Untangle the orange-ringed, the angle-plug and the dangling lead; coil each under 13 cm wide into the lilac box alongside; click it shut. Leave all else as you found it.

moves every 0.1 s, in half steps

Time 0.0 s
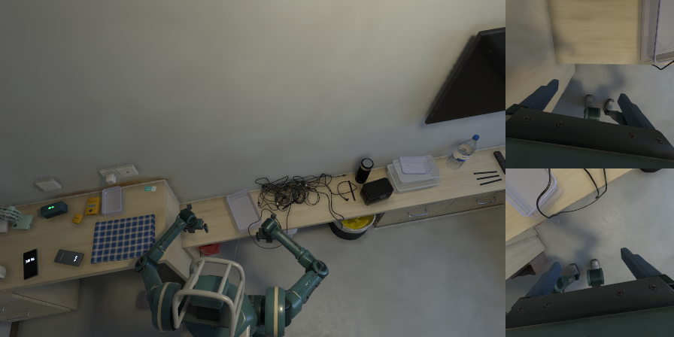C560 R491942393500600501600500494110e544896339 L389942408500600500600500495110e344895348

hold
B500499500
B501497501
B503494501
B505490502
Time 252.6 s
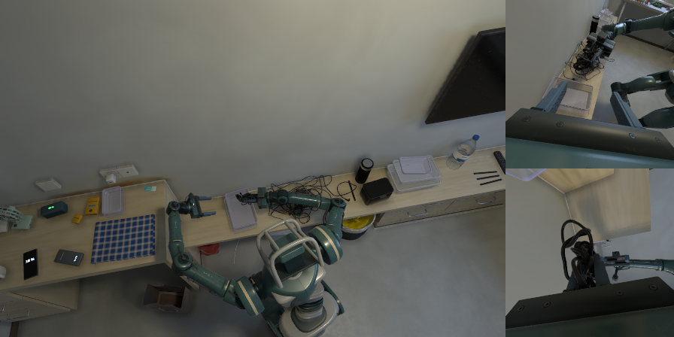C560 R456928448401514502498500400015e583931433 L417911432582550528532500405080e393873345

Re511440531
Re508440529
R500500500e503452521
Re502474511
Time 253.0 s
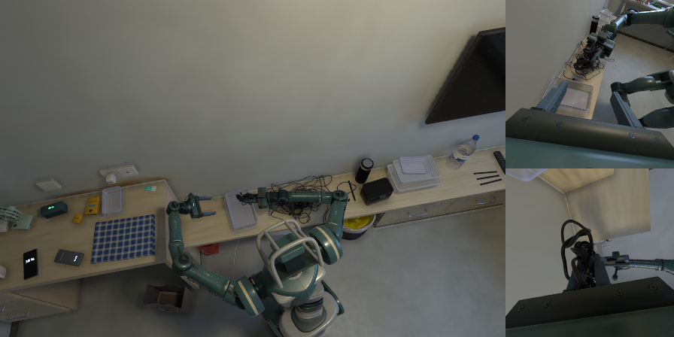C560 R456928448401514502498500400015e585919438 L417910432582550528532500405080e393873345

hold
hold
L504502499500496500530
L520514495498482501500
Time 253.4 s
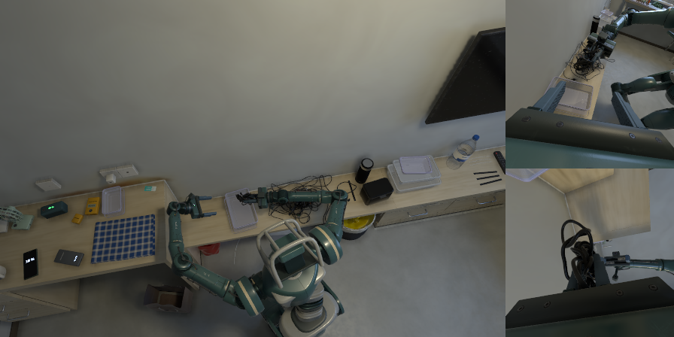C560 R456928448401514502498500400015e585918439 L417911432581551530535500406090e393873344

L535524490497464503500
L547530485497456503500
L547530485497454505500
L547532485495454505500
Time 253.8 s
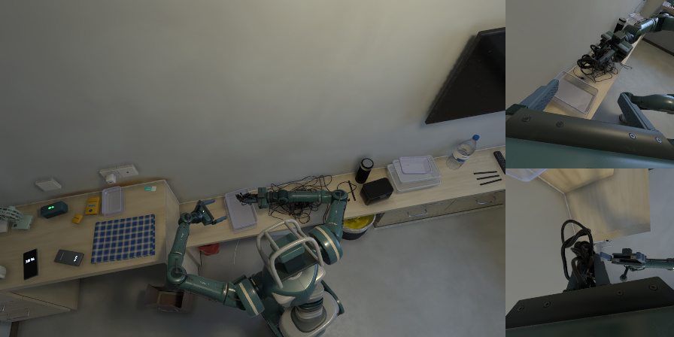C560 R456928448401514502498500400015e585918439 L426917429566554552562499422110e389869329

L545530484495454505500e499476454
L545530484497456503500e507466471
L543528486497458503500e518448492
L527518490497474503500
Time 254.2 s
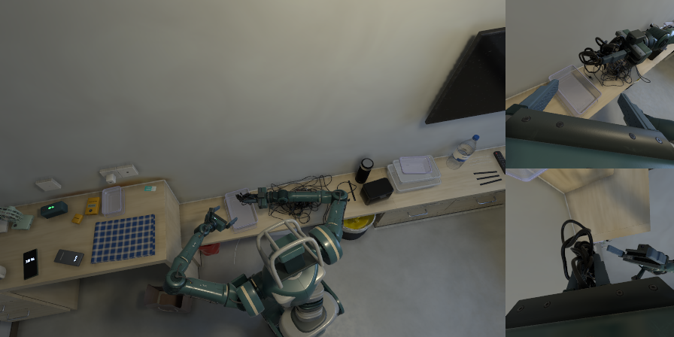C560 R456928448401514502498500400015e585918439 L436923426546557568583499444110e390861323

L509506496500490502500
hold
hold
R503502495498494500500e501512494 L503506505488504481500
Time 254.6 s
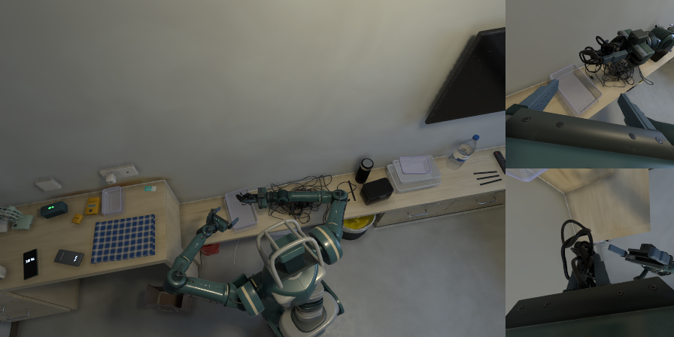C560 R456928448401514502498500400015e585918439 L436924425546557568584499445110e391859323

R505500487498488501500 L508514508478508462500
R504498483497484503500 L510518509474508455500
R507496479499482506500 L510514509474508455500
R507496479499480506500 L510514509474508453500
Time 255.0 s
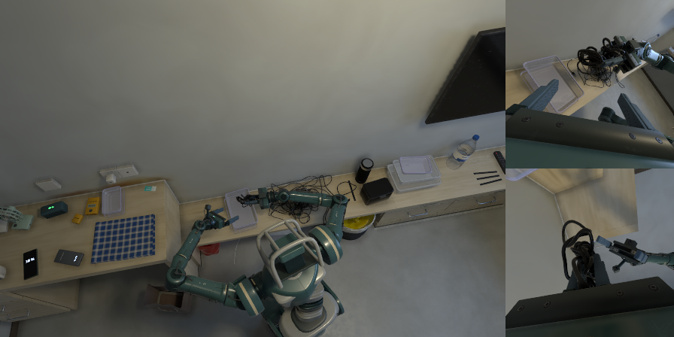C560 R457928444401512491509500400015e585925435 L438927427567550555574462445110e388870328

R507498481499482506500 L510514511474508453500
R507498481499482504500 L510514511474508455500
R509498481499482504500 L510512511474508455500
R506498483499480504500 L508512510474508455500
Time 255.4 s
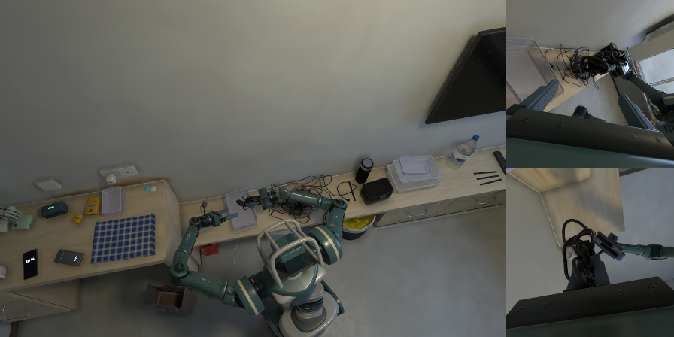C560 R459927441402509480520499402015e584932432 L440929429582537543556434450110e388881336

R506498483499482504500 L506512510474508453500
R505498489500488502500 L506510510474508455500
L506512510474508455500
L505510512474508455500
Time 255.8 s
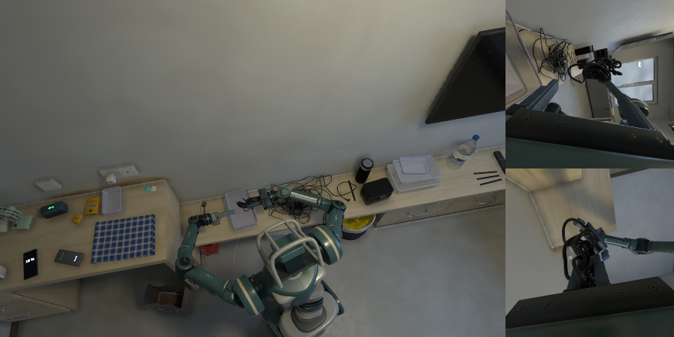C560 R460927439404507472528500404015e583934431 L441932431594511532523409465110e391892345

L505512512474508455500
L505508514474506455500
L503510513474506455500
L501510513474508453500
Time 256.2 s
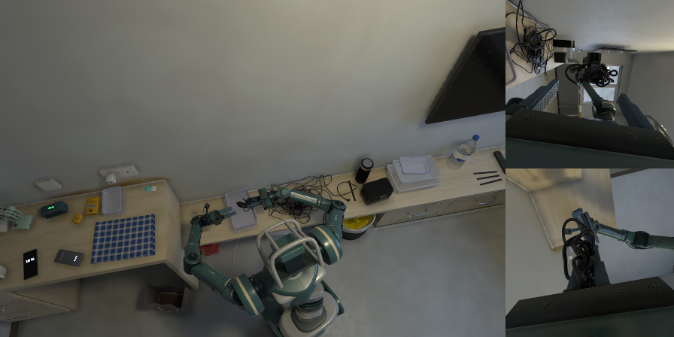C560 R460927439404507473527500404015e583934431 L442934434595485527489402483110e397904353

L501510513475508457500
L502506509484504473500
L501502502494502490500
hold
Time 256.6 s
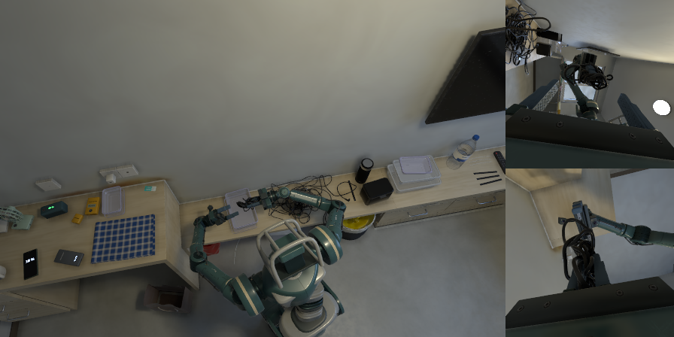C560 R460927439404507473527500404015e583934431 L442935435592472526473404493110e403913357

L500500500
L502500500
L519498505
L539494509e501488506
L545488511
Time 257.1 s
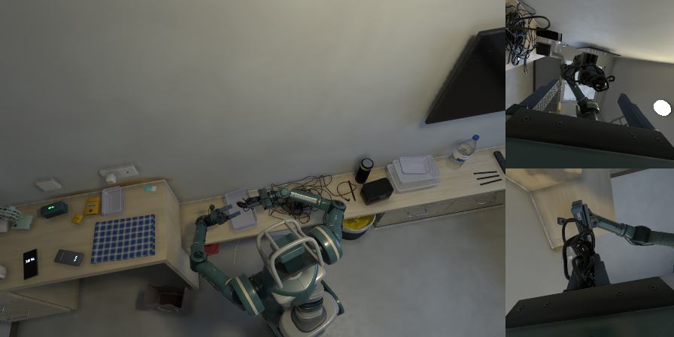C560 R460927439404507473527499404015e583934431 L446935436592472526473404493110e403912358

L539484509
L531480508
L527478507500500502500
L525478508498498508500
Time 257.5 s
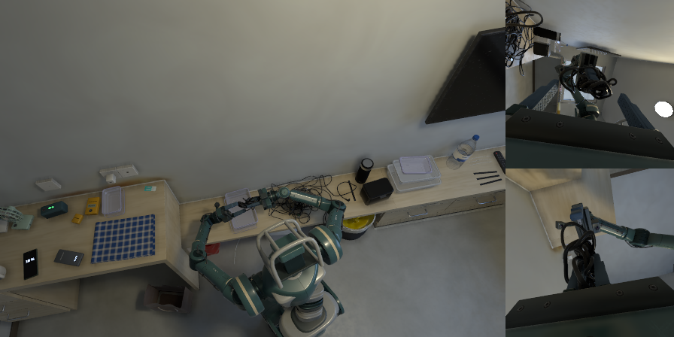C560 R460927439404507473528499404015e583934431 L453931438593472526473404493110e402909359

L527480509497500512500
L533486508497500512500
L539490509497500512500
L540492512498500510500
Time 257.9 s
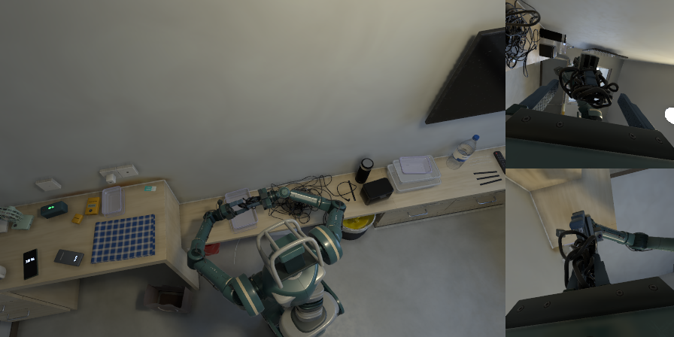C560 R460927439404507473528499404015e583934431 L460928440594481527482402494110e401903359

L542492512496500509500
L544494513496500509500
L542494512498500510500
L542496512498500510500
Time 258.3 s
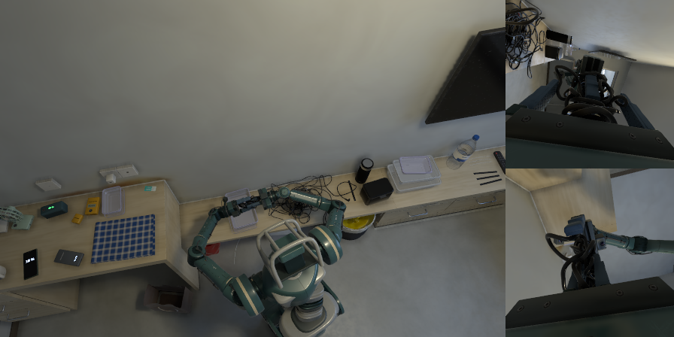C560 R460927439404507473528500404015e583934431 L468927443595488527489401497110e403900362

L539494509498500508500
L528496505499500506500
L518496502500502502500
R495502497500498500500 L513496499500502500460
